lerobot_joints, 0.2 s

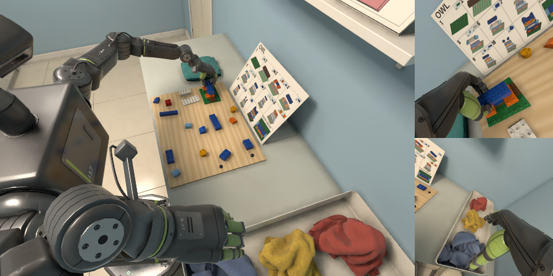R joints 3 124 27 128 -74 64 -128, 370 -261 414, 0 0 -100, 100 0 0, 96, tips 15 -12 123, 21 106 124, 4 106 125, -13 107 122, -28 104 102. L joints 61 74 -80 69 88 -34 1, 513 565 74, 0 0 -100, -99 -11 0, 26, tips 15 -26 124, 24 -66 125, 6 -67 125, -10 -42 56, -22 -42 51. Torso joints 436. Base. Camera 377 -349 820, 7 59 -80, 99 -16 -3
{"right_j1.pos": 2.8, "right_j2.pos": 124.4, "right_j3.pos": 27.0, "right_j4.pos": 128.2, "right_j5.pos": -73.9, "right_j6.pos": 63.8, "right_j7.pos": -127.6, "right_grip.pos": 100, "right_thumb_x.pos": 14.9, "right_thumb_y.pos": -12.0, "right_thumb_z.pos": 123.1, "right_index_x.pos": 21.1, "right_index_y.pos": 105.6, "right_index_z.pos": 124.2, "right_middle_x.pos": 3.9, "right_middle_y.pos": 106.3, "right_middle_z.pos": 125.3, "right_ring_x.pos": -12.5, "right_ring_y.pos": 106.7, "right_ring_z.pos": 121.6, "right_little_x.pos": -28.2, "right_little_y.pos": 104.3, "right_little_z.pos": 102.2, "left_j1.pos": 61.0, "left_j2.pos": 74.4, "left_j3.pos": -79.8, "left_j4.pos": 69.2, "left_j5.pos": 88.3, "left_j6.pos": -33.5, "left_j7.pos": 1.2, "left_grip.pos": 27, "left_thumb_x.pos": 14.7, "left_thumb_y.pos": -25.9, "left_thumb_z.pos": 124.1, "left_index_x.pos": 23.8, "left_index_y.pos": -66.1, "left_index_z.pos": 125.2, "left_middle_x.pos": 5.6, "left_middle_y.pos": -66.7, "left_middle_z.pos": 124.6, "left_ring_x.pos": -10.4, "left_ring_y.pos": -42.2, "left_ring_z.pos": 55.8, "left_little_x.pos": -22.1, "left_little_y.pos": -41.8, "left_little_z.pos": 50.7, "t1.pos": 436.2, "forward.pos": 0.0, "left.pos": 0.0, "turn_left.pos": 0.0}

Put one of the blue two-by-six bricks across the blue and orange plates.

{"right_j1.pos": 2.8, "right_j2.pos": 124.4, "right_j3.pos": 27.0, "right_j4.pos": 128.2, "right_j5.pos": -73.9, "right_j6.pos": 63.8, "right_j7.pos": -127.6, "right_grip.pos": 100, "right_thumb_x.pos": 14.9, "right_thumb_y.pos": -12.0, "right_thumb_z.pos": 123.1, "right_index_x.pos": 21.1, "right_index_y.pos": 105.6, "right_index_z.pos": 124.2, "right_middle_x.pos": 3.9, "right_middle_y.pos": 106.3, "right_middle_z.pos": 125.3, "right_ring_x.pos": -12.6, "right_ring_y.pos": 106.7, "right_ring_z.pos": 121.6, "right_little_x.pos": -28.2, "right_little_y.pos": 104.3, "right_little_z.pos": 102.2, "left_j1.pos": 60.6, "left_j2.pos": 74.1, "left_j3.pos": -79.8, "left_j4.pos": 68.8, "left_j5.pos": 88.7, "left_j6.pos": -33.3, "left_j7.pos": 2.0, "left_grip.pos": 11, "left_thumb_x.pos": 18.3, "left_thumb_y.pos": -56.8, "left_thumb_z.pos": 112.2, "left_index_x.pos": 22.0, "left_index_y.pos": -49.2, "left_index_z.pos": 119.4, "left_middle_x.pos": 5.2, "left_middle_y.pos": -52.5, "left_middle_z.pos": 118.7, "left_ring_x.pos": -10.6, "left_ring_y.pos": -42.5, "left_ring_z.pos": 55.7, "left_little_x.pos": -21.5, "left_little_y.pos": -41.4, "left_little_z.pos": 51.0, "t1.pos": 436.2, "forward.pos": 0.0, "left.pos": -0.1, "turn_left.pos": 0.0}
